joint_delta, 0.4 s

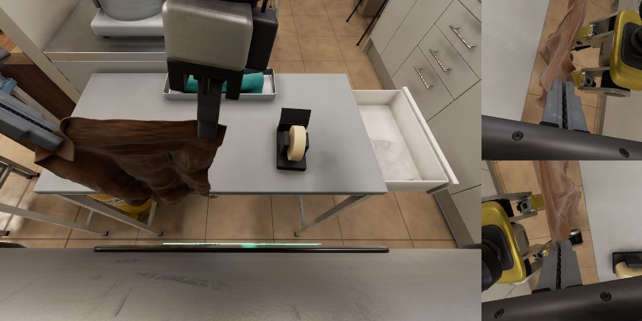R joints 109 16 -83 115 122 -81 11, 245 37 1069, -21 17 -96, 98 0 -21, 2. L joints 103 93 -87 133 134 -85 -43, 243 230 1050, -17 -59 -79, -98 -1 21, 2. Torso joints 396. Base. Head 0 62. Camera 104 0 1250, 47 0 -88, 0 -100 0

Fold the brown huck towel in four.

R462501456541466555515498 L449526458527453532462499 E501499
